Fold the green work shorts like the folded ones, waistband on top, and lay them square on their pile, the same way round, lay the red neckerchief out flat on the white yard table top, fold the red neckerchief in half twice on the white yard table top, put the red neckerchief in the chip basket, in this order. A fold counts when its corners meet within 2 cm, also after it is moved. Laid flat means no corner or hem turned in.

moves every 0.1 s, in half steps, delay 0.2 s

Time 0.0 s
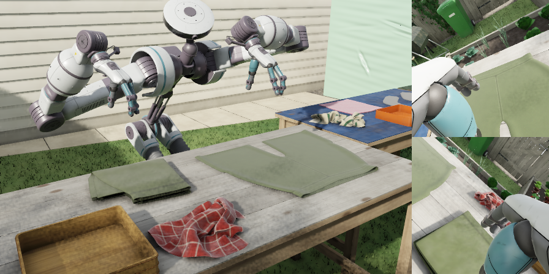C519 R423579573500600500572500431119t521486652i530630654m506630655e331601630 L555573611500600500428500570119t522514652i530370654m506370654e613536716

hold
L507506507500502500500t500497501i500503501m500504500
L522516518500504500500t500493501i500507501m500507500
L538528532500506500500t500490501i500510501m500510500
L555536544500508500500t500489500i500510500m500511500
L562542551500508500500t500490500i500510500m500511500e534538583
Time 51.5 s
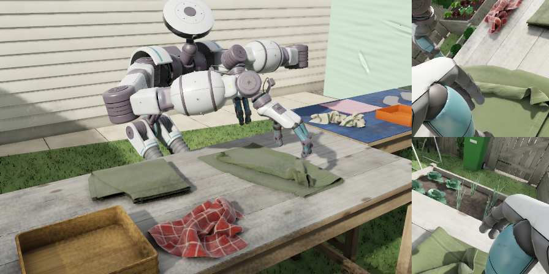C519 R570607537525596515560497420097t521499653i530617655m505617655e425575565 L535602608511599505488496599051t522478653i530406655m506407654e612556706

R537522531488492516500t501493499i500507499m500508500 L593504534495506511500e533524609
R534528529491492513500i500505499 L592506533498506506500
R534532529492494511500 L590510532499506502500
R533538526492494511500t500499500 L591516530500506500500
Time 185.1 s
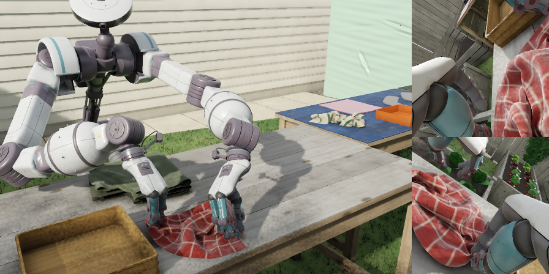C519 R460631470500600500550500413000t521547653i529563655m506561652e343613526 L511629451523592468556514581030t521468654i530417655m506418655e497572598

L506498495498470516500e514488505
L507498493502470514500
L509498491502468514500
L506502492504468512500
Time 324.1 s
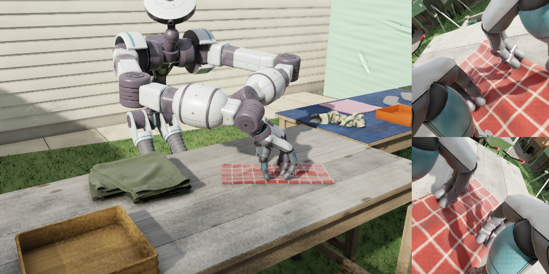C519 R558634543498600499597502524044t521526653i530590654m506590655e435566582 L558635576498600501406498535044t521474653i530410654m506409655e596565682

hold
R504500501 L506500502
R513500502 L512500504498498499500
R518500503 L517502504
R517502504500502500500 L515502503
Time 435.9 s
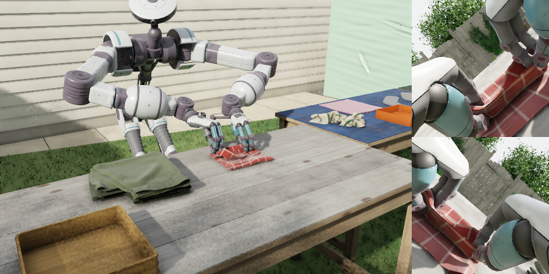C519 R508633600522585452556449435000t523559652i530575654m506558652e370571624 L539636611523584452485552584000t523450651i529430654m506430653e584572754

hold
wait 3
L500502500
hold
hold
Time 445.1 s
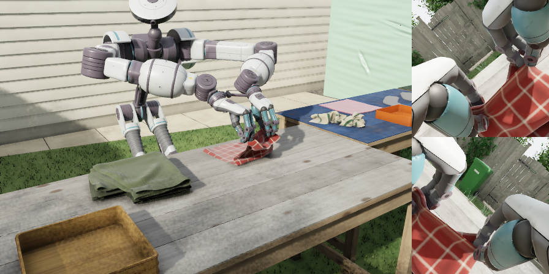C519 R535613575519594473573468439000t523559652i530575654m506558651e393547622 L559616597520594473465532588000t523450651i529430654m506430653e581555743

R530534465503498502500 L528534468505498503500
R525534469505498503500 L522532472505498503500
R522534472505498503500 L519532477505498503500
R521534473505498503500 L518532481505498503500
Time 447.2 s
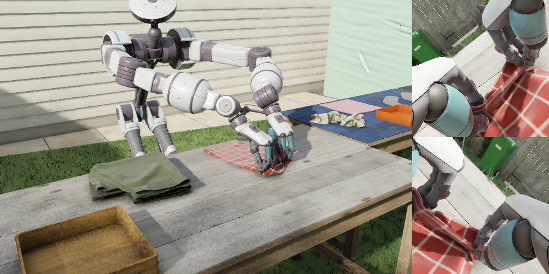C519 R548635559506599492577490437000t522559652i530576654m506558651e424558629 L570636584507599492459510590000t523450651i529430654m506430653e571561725

R509498491t499474502i500511501m499523504 L502502497505500503500
R507498493t500473502i500514501m499527504 L502502497505498503500
R506498495t500477501i500511501m501516501 L502504497505498503500
R506498495501502498500t500489500i500504500 L501504498505498503500
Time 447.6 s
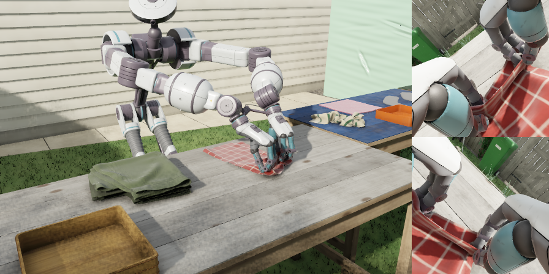C519 R549634558506599492577490437005t522549652i530578653m505572654e426559630 L570636584505600494459508591000t523450651i529430654m506430653e570561725

R506500495 L504502498505498503500
R506500492m500501500 L504502498505500503500
R505498493 L501502498503500502500
R500492497 L501502498503498502500
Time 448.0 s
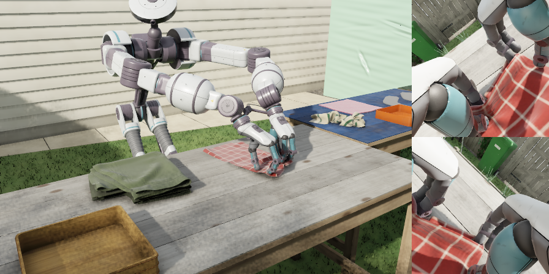C519 R550634557507599492577490437040t522528653i530588654m506588655e428559631 L571637583503600497457504590000t523450651i529430654m506430653e569561723

R490486500 L500500500502496501500
R482478502498502499500 L498500499500494500500
R476474500 L498502499500492500500
R474468499500504500500 L500504500502490501500
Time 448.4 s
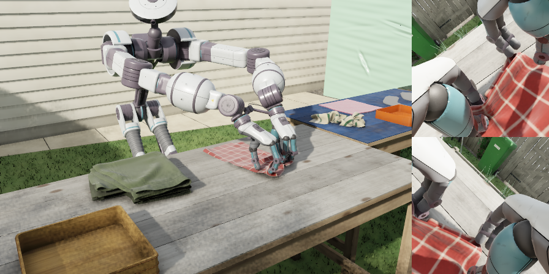C519 R550633556507599492577490437040t522527653i530588654m506588655e428559631 L571637583501600499456501590000t523450651i529430654m506430653e568561721

R476468500 L500504500502488501500
R479474502e475472490 L500504500502488501500
R484480501500502500500 L500502500500490500500
R488484499 L500502500500492500500
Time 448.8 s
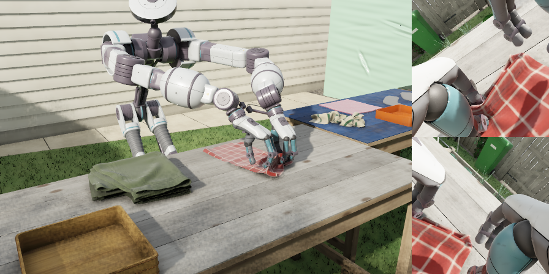C519 R545627556507599491575489435040t522527653i530588654m506588655e421554628 L571638583501600500450500587000t523450651i529430654m506430653e567561720

R493492500 L500504500
R497496500
L500502500500498500500
R500500500
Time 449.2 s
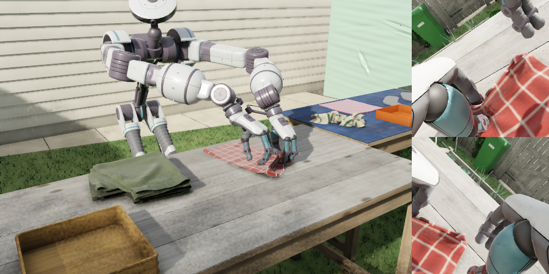C519 R543623556507599491575489434040t522527653i530588654m506588655e418551627 L571638583500600500445500584000t523450651i529430654m506430653e566562719

hold
hold
L501502498502500501500
L501504498503500502500
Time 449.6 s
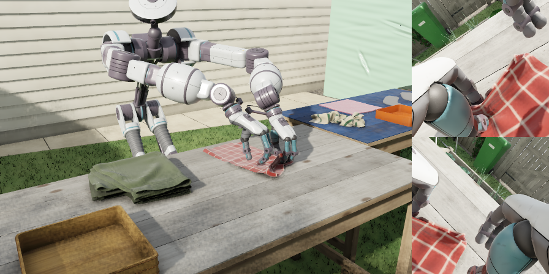C519 R542623556507599491575489434040t522527653i530588654m506588655e418551627 L571638583500600500444500583000t523449651i529430654m506430653e566562719

hold
hold
hold
L502502497t502478491m500507497
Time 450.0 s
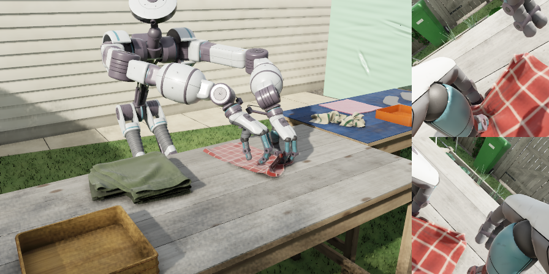C519 R542623556507599491575489434040t522527653i530588654m506588655e418551627 L571638583499600501444498583000t523449651i529430654m506430653e566562719

L503502495t501491496i500506497m500498499
L505500493502500501500t499516502i500486501m500484501e494494491
L506500492t499534502i500473501m500478501
L506498492t499538502m500473501
L506500492t499525501i500475500m500481501
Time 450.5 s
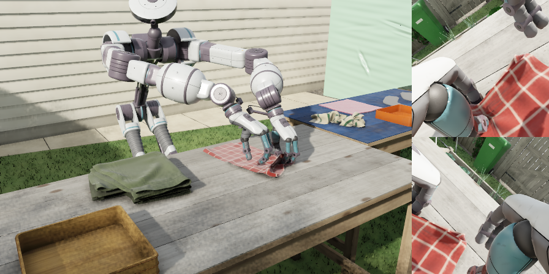C519 R542624556507599491575489434040t522527653i530588654m506588655e418551627 L571638582499600502445498583011t522455651i529425654m506421653e565562718

L505502493502500501500t500509500i501481499m500488500
L505502493m500493500
L505502493i501500500
L505502493i500506501
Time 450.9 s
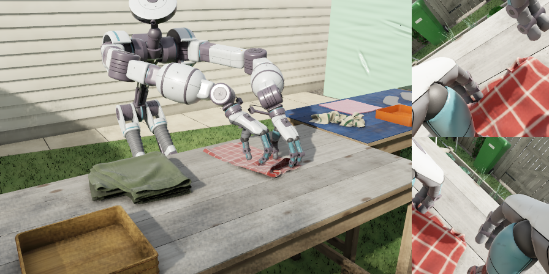C519 R542623556507599491575489434040t522527653i530588654m506588655e417551627 L572638581498600503445497583069t521486653i530394654m506399654e564561716

L505502493
L505502493i499504500
L505502493m500499501
L505502493m500500501
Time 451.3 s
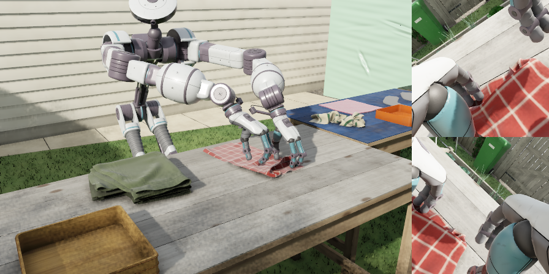C519 R542623556507599491575489434040t522527653i530588654m506588655e418551627 L573638579498600503445497583068t521486653i530398655m506396654e563562715

L505502493m500501501
L505502493
L505502493
L505502493m501500500
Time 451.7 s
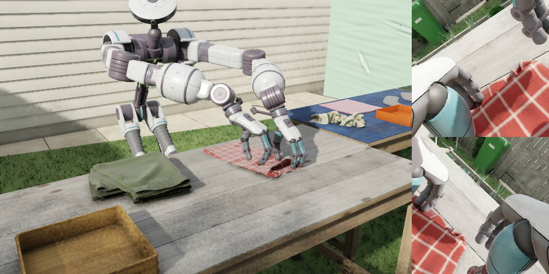C519 R542623556507599491575489434040t522527653i530588654m506588655e418551627 L574638578498600503444497583067t522486653i529399654m506398655e561562714

L505502493
L505502493
L505502493
L503502495
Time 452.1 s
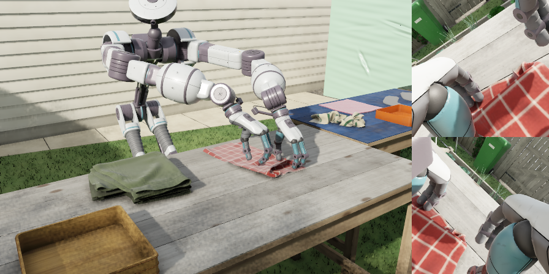C519 R542623556507599491575489434040t522527653i530588654m506588655e418551627 L575638577498600503445497583066t521486653i529399654m507399654e560563712

L503502495m499499501
L503502495
hold
hold
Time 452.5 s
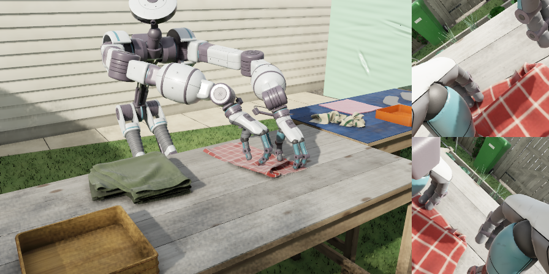C519 R542623556507599491575489434040t522527653i530588654m506588655e418551627 L575638576498600503445497583066t522486653i529399654m506399654e559563711

hold
hold
Lm500498500
hold
Lm500497500
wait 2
L500504500498500499500
L497506500497500498500
hold
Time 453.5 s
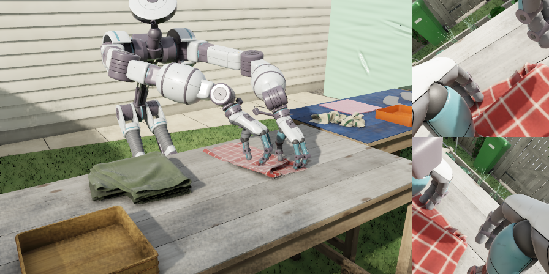C519 R542623556507599491575489434040t522527653i530588654m506588655e418551627 L576638576498600503445497583066t522486653i529399654m506398654e559563711

Lm500499501
hold
Lm500500501
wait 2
L502506501500502500500
Lm500500501
L502506501500500500500
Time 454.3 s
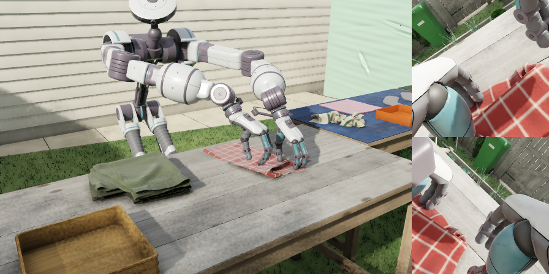C519 R542623556507599491575489434040t522527653i530588654m506588655e418551627 L575638576500600501444499583066t522486653i529399654m506398655e560563712

hold
hold
R493496495
R487492491 L500506500500500500500
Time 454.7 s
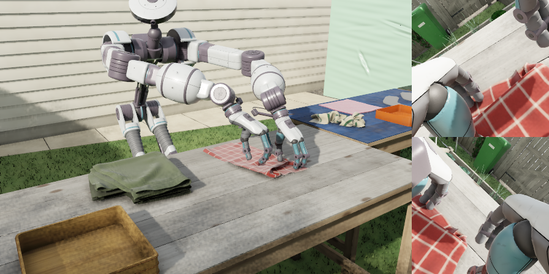C519 R542623556507599491575489434040t522527653i530588654m506588655e417551627 L575638576501600500445500583066t522486653i529399654m506399655e560563712

R482490487
R483492490 Lt500499500m500499500
L502508501
hold
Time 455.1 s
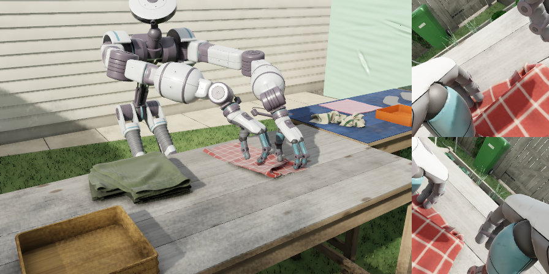C519 R540622555507599491575489434040t522527653i530588654m506588655e416550626 L575638576501600500445501583066t521486653i529399654m506399655e560563712

hold
R501502498
hold
L499506502t500503500i500496500m500497499
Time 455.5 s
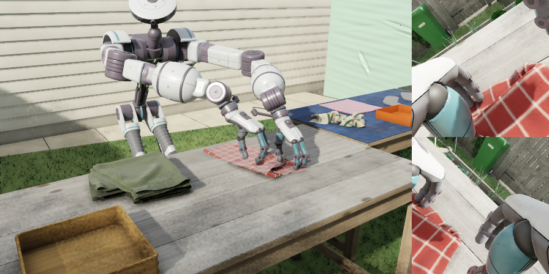C519 R539621554507599491575489434040t522527653i530588654m506588655e414550626 L575638576501600500445501583066t521485653i529399654m506398655e560563712

L498506506t500508500i500493500m500492499
L496506509t500513500i500490500m500488499
L496506509t500518500i500489500m500488500
L494506508t500518499i500489500m500491501
L495506507t500514499i500490500
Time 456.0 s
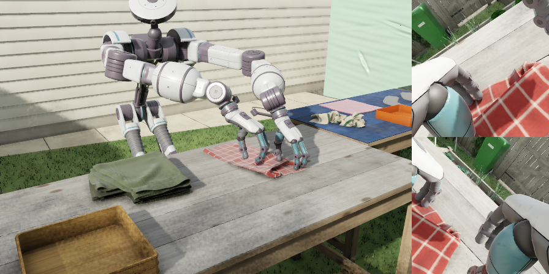C519 R539621554507599491575489434040t522527653i530588654m506588655e414550626 L575638577501600500445500583078t521490653i529393654m506391654e561563713

L497506505t500509499i501493500e504494508
L497506505t500504499i500499500e504492505
L497504505t500493501i500504500m500502500
L497504508t501481503i500511501m500506500
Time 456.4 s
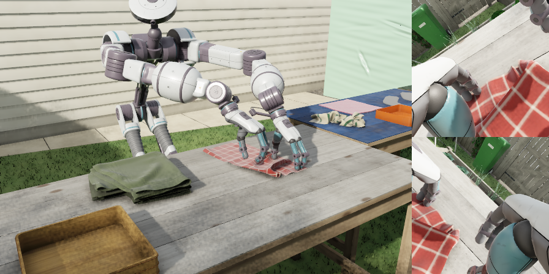C519 R539621554507599491575489434040t522527653i530588654m506588655e414550626 L574638578501600499445501583107t521509652i530381655m506382654e562563715

Lt501471503i500516501m500510500
Lt501473502i500515501m500510500
Lt500486500i500507500
Lt500496499
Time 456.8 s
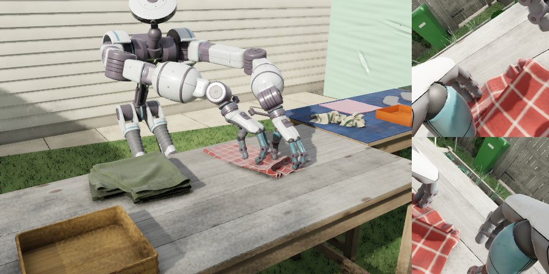C519 R539621554507599491575489434040t522527653i530588654m506588655e414550626 L573638579501600500445501583087t521497654i530390655m505387654e563561716

Lt500501498m500503500
L501508498i500500499m500504500
Li500501499m500506500
Lt500499500i500502500m500506500
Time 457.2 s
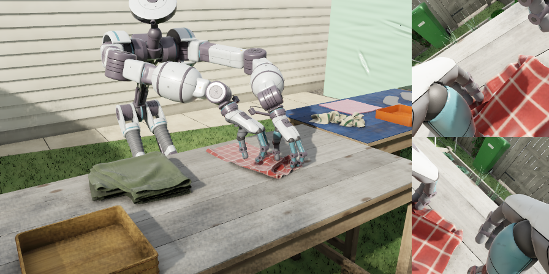C519 R539621554507599491575489434040t522527653i530588654m506588655e414550626 L573638579500600500445500583068t521485654i530398655m506393654e563561716

Lt500499500i500502500
hold
L500504500503500502500t500501500i500499500m500499500
L501502498508500506500t500504500i500496500m500495500
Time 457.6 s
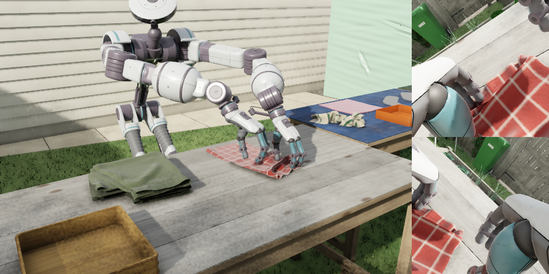C519 R539621554507599491575489434040t522527653i530588654m506588655e414550626 L573638579501600500445501583065t521485653i530399655m506400654e563562716

L503502495508500506500t500506500i500494500m500493500
L505502493507500505500i500493500m500494500
L506504492i500494500
L506504492i500495500
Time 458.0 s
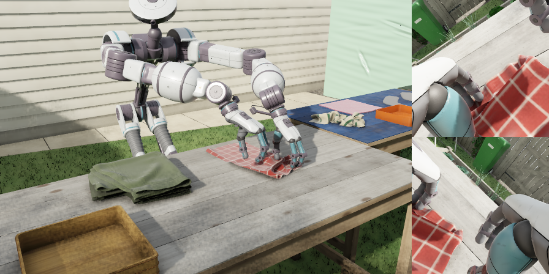C519 R539621554507599491575489434040t522527653i530588654m506588655e414550626 L573638579498600503445497583071t521488653i530398655m506396654e562562714

L507504490
L508504489
L508504489
L508504489
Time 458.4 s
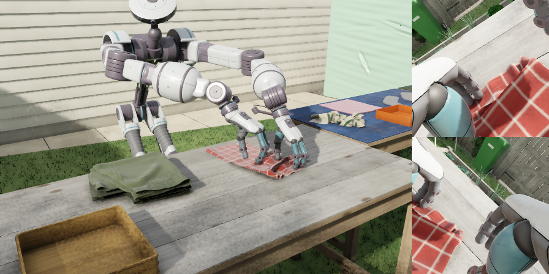C519 R539621554507599491575489434040t522527653i530588654m506588655e414550626 L574637577497600504445495583078t521491653i530392655m506393654e560562712

L507504490i501499500
L506504492
hold
hold
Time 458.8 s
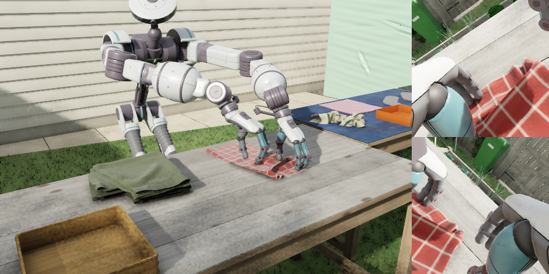C519 R539621554507599491575489434040t522527653i530588654m506588655e414550626 L576637575497600504445495583078t521491653i530392655m506393654e557563709

Li500499500
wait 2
L502504497m501499500
L506504492i499500500
L507504490
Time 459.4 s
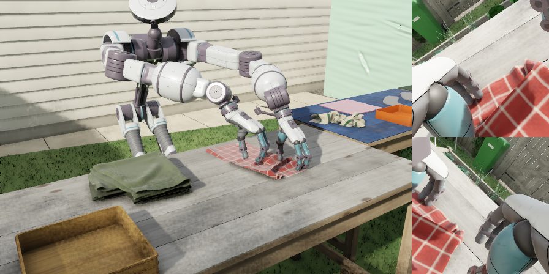C519 R539621554507599491575489434040t522527653i530588654m506588655e414550626 L576637574497600504445495583078t521491653i530392655m506393654e557563709

L506504492
L502500497498500499500m499500500
L500498500497500498500
L498496506497500498500i501499500
